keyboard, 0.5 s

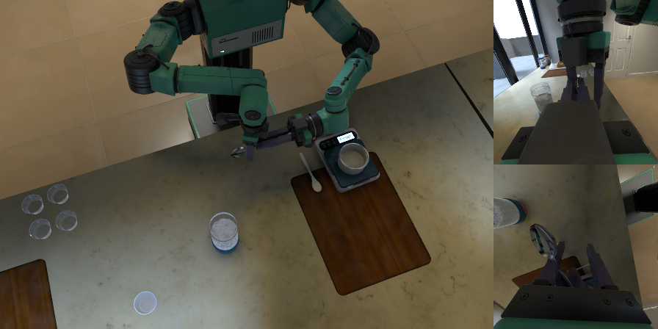R 12 1183 595, -2 100 -2, 17 2 98, 44. L 32 1127 584, -94 0 -34, -34 2 94, 9. Camera 1363, 0 91 42, 100 0 0

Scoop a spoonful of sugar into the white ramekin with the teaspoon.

R> a6 w3 q10 z4 L> x9
